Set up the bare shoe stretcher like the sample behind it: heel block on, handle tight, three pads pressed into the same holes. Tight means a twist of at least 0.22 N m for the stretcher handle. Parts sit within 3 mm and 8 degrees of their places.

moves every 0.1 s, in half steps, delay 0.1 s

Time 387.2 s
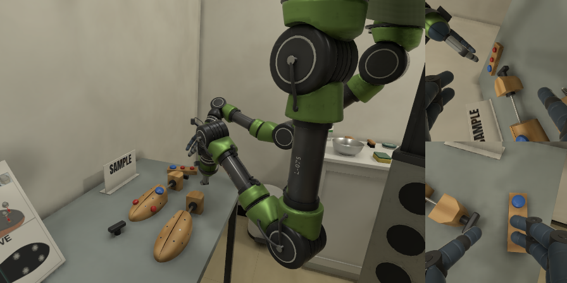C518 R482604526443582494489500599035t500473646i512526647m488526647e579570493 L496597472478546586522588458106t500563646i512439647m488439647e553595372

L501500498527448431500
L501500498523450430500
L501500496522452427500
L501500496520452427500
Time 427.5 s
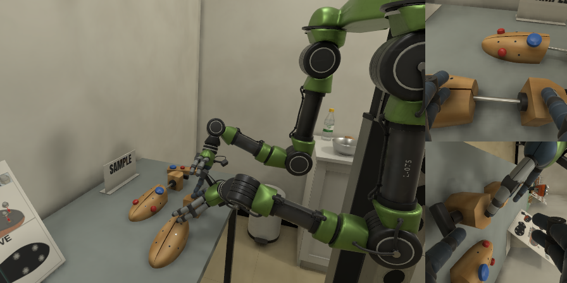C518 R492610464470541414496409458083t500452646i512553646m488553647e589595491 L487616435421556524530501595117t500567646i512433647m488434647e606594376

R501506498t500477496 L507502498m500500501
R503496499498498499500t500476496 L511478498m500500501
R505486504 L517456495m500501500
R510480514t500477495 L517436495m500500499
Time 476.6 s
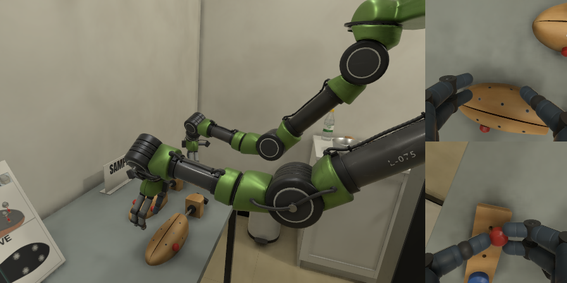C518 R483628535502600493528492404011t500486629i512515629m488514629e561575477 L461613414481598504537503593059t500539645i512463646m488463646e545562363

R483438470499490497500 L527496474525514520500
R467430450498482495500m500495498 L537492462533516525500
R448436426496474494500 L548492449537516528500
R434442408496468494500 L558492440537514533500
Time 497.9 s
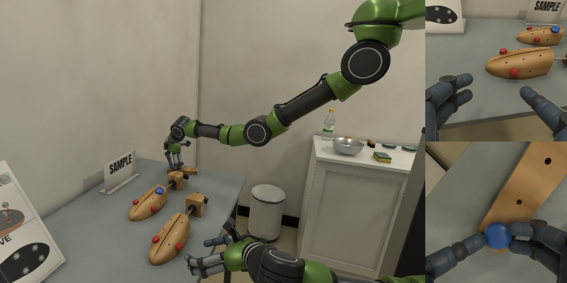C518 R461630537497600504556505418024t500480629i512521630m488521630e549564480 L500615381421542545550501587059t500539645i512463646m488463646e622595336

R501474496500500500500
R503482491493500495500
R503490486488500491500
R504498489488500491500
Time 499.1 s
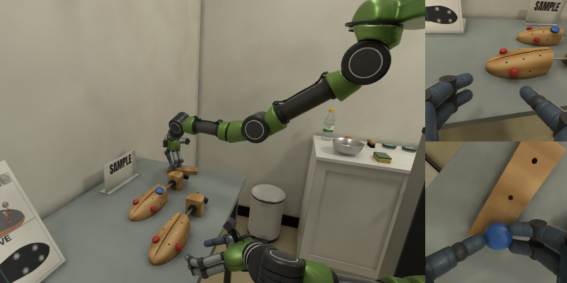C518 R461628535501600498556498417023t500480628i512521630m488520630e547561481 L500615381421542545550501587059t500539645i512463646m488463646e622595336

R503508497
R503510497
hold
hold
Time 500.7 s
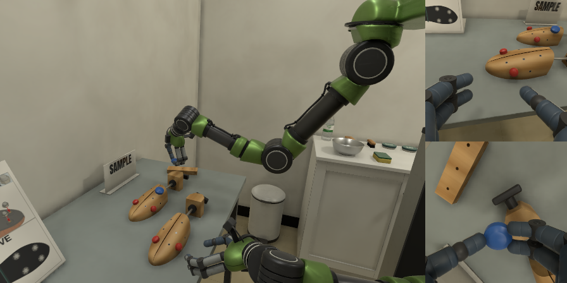C518 R468610504493598516562517423022t500481629i512520630m488519630e562580461 L500615381421542545550501587059t500539645i512463646m488463646e622595336

R534494353509484505500
R536498355507482505500
R535500357507480505500
R535502357507480505500
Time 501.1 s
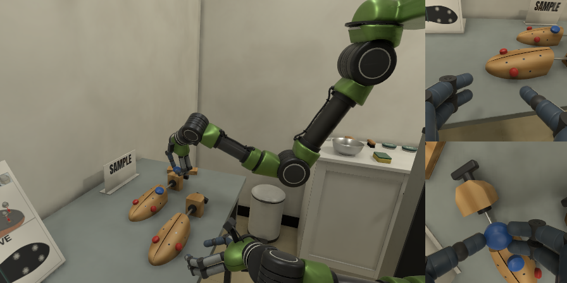C518 R473609480488597520568523430022t500481629i512520630m488519630e572587451 L500615381421542545550501587059t500539645i512463646m488463646e622595336

R536504355507478505500
R536506355507476505500
R535508357505476504500
R533510357505474504500
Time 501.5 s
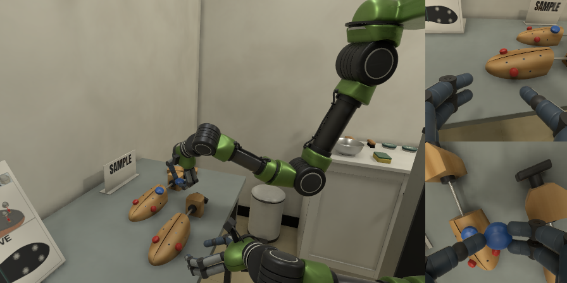C518 R478609457482596523575528440022t500481629i512520630m488519630e581590444 L500615381421542545550501587059t500539645i512463646m488463646e622595336

R532514359507474505500
R532518359509472505500
R532522365511472504500
R528522382511474504500
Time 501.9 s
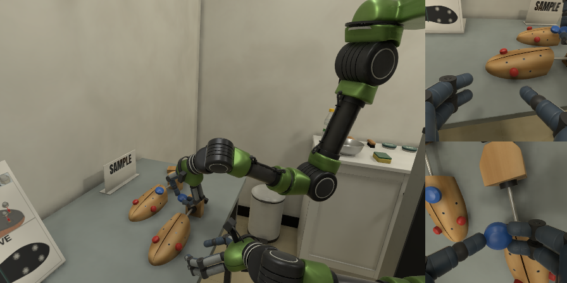C518 R483612433476594524582533454022t500481629i512520630m488519630e587592439 L500615381421542545550501587059t500539645i512463646m488463646e621595336

R522522406509478503500
R515516442506484502500
R508508471
R503502491
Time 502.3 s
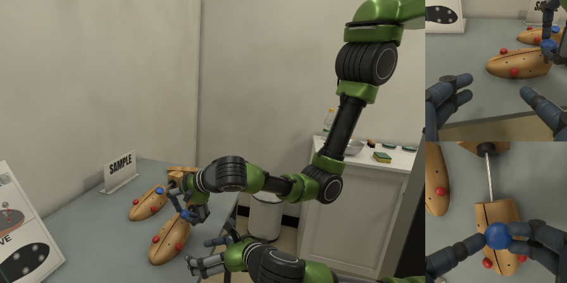C518 R486615419472592527587536466022t500481629i512520630m488519630e591592437 L500615381421542545550501587059t500539645i512463646m488463646e621595336

hold
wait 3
Rt500508497i500492496m500493497
R503498503
hold
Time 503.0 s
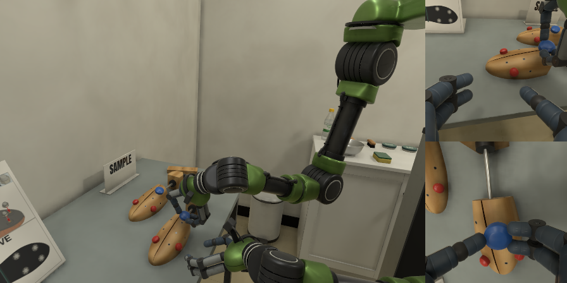C518 R486615418472592526587536466022t500481629i512520630m488519630e591592436 L500615381421542545550501587059t500539645i512463646m488463646e621595336

hold
hold
hold
R499510504501500503500
R496520505502500505500
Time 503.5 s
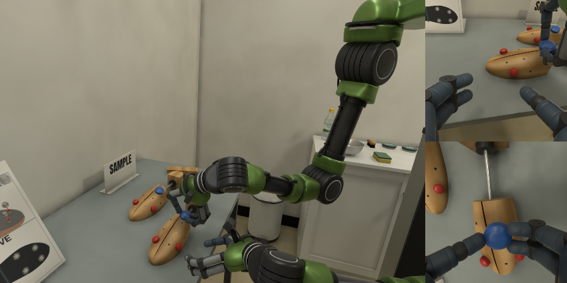C518 R486615418472592526587536466022t500480629i512520630m488519630e591592437 L500615381421542545550501587059t500539645i512463646m488463646e621595336

R494524506504500506500
R494520504
R496518505501500503500
R496516505
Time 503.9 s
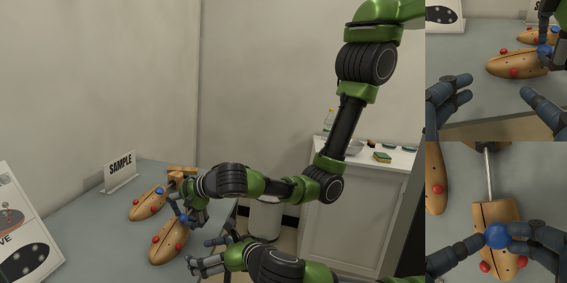C518 R485619419469591528586539467022t500480629i512520630m488519630e592593437 L500615381421542545550501587059t500539645i512463646m488463646e621595336

hold
hold
hold
hold
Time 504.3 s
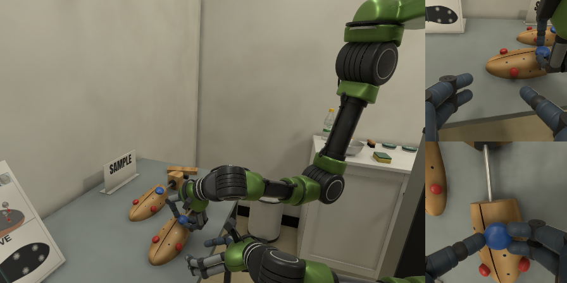C518 R484620419469591528586540467022t500480629i512520629m488518629e592593437 L500615381421542545550501587059t500539645i512463646m488463646e621595336

Rt500514492i500489495m500491496
R501506503t500518488i500485493m500487494
R501508503
R501510504
R499512504t500517491i500484493m500486494
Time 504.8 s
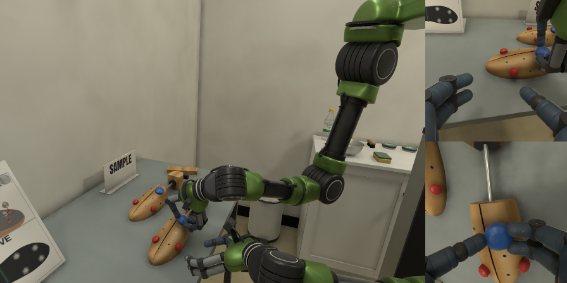C518 R484620419469591528586540467020t500482628i512520629m488518629e592593437 L500615381421542545550501587059t500539645i512463646m488463646e621595336

R499512504
R499510504
hold
hold
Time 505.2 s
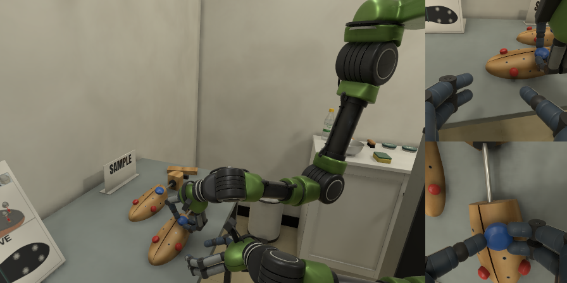C518 R484621420469591528586540467020t500482628i512520629m488518629e592593437 L500615381421542545550501587059t500539645i512463646m488463646e621595336

hold
R501504503t500509496i500491497m500493498
R501500503t500499500i500499500m500499500
R502500501t500499500i500501500m500501500
R502498501t500498500i500502500m500502500
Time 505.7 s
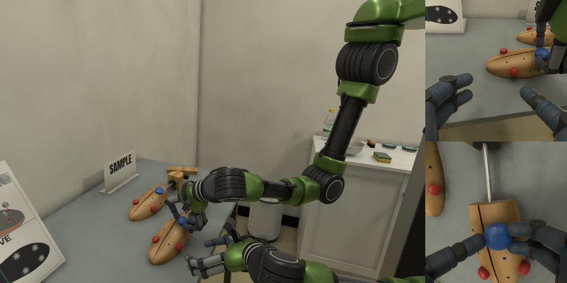C518 R484621420469591528586539467022t500481628i512520629m488519629e592593437 L500615381421542545550501587059t500539645i512463646m488463646e621595336

R504490499t500497500i500503500m500503500
R508482496i500503500m500503500
R512472496496500499500
R515470495492500497500t500499500m500502500
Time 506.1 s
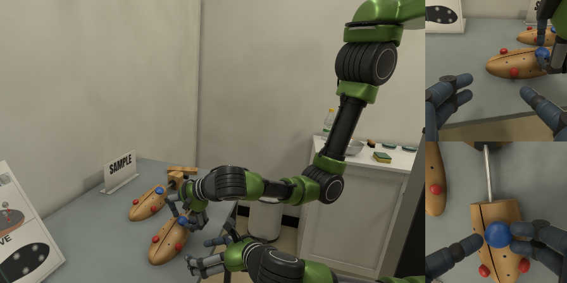C518 R484620419469591528586539467029t500477628i512524629m488522629e592593437 L500615381421542545550501587059t500539645i512463646m488463646e621595336

Rt500498501i500500501m500502501
R507488498t500498501i500500501
Rt500498501
Rt500503501i500497501m500496501
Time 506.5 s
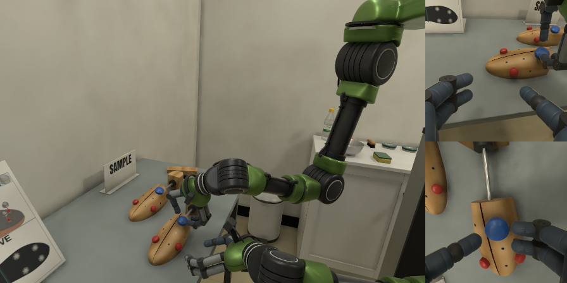C518 R486617419470592525586537466032t500475629i512524630m488524630e592593437 L500615381421542545550501587059t500539645i512463646m488463646e621595336

Rt500504500i500496500
Rt500505500i500495500m500495500
R502498501t500505500i500495500m500495500
Rt500505500i500495500m500495500
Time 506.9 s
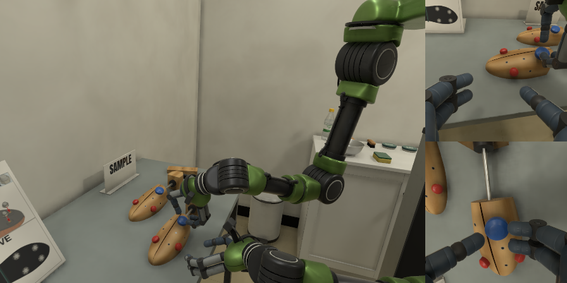C518 R486617419470592525586537466024t500479629i512520630m488520631e592593437 L500615381421542545550501587059t500539645i512463646m488463646e621595336

Rt500505500i500495500m500495500
Rt500505500i500495500m500495500
R500498500t500505500i500495500m500495500
Rt500505500i500495500m500495500
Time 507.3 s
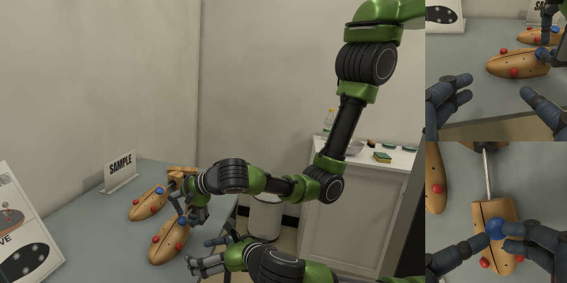C518 R486617419470592525586537466011t500485629i512514630m488514631e592593437 L500615381421542545550501587059t500539645i512463646m488463646e621595336

Rt500502499i500499499m500498499
Rt500507496i500495497m500494497
Rt500502499i500498499m500498499
Rt500505498i500496499m500496499
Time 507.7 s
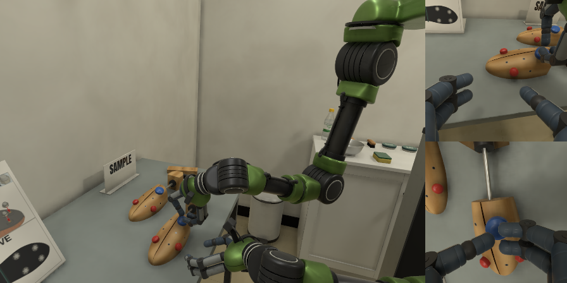C518 R486616419470592525586537466001t500491627i512510629m488509629e592593437 L500615381421542545550501587059t500539645i512463646m488463646e621595336

Rt500497503i500500502m500501502
hold
R502500501t500497502m500502501
R501502503
R499508504
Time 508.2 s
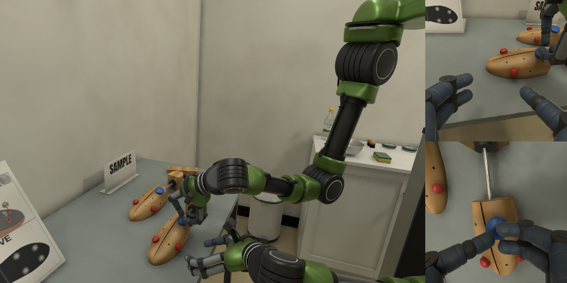C518 R486616419470592525586537466002t500490629i512509630m488509631e592593437 L500615381421542545550501587059t500539645i512463646m488463646e621595336

R498516506
R495520507
R495522507
R495528509
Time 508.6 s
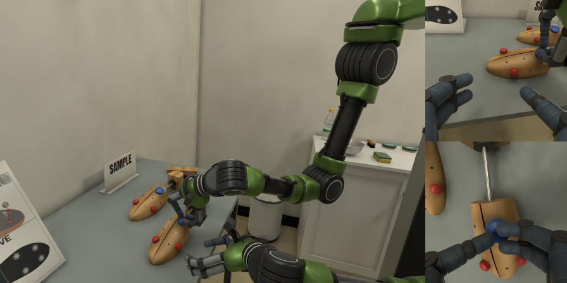C518 R485618419470592525586537466002t500490629i512509631m488509631e592593437 L500615381421542545550501587059t500539645i512463646m488463646e621595336

R495534509
R495532509t500499502i500501501
hold
Rt500498502
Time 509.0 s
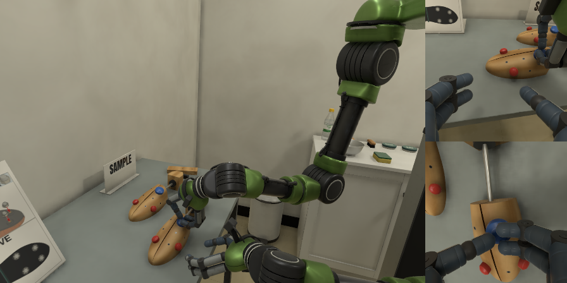C518 R484620420469592525586538466001t500490627i512509629m488509629e592593438 L500615381421542545550501587059t500539645i512463646m488463646e621595336

Rt500500501i500500501m500499501
Rt500501500i500499500m500499500
Ri500499501
R501512504t500498503i500502503m500502503
R507492498t500487511i500514511m500512509
R513470494500500500500t500470518i500531517m500529516
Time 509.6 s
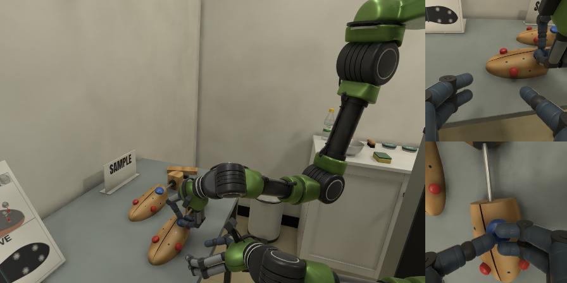C518 R484620420469592525586538466000t500490627i512508628m488508629e592593438 L500615381421542545550501587059t500539645i512463646m488463646e621595336

R517450489t500466515i500538516m500535515
R520432486i500537510m500530508
R524408481502500501500t500486502i500517502m500518503
R529394479i500505501m500508502
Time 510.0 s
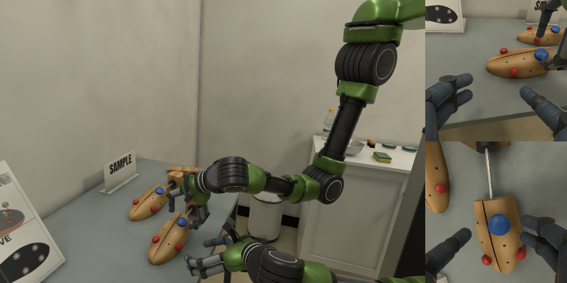C518 R486614418469592525586538466067t500457645i512543646m488540645e592593437 L500615381421542545550501587059t500539645i512463646m488463646e621595336

R529388479m500503501
R528394481500500500500
R523410485
R519434490
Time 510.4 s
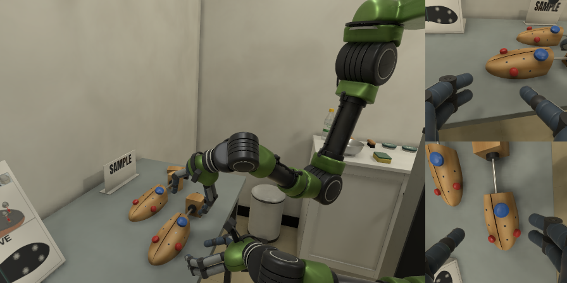C518 R490596415469592525586538466080t500451645i512549647m488548647e589592434 L500615381421542545550501587059t500539645i512463646m488463646e621595336

R511464493
hold
hold
R502498501
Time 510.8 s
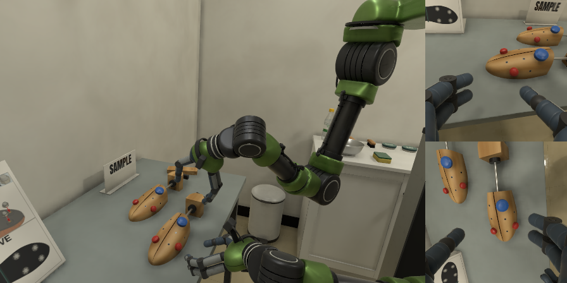C518 R492588413469592525586538466080t500451645i512548647m488548646e586591432 L500615381421542545550501587059t500539645i512463646m488463646e621595336

hold
hold
hold
hold
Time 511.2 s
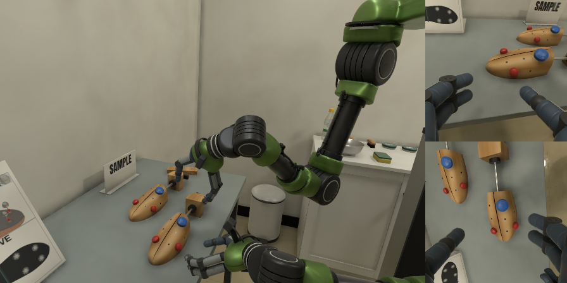C518 R492588413469592525586538466080t500451645i512548647m488548646e586590431 L500615381421542545550501587059t500539645i512463646m488463646e621595336

hold
hold
hold
hold
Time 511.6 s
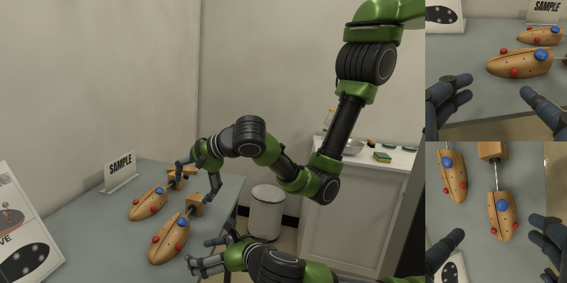C518 R492588413469592525586538466080t500451645i512548647m488548646e586590431 L500615381421542545550501587059t500539645i512463646m488463646e621595336

done
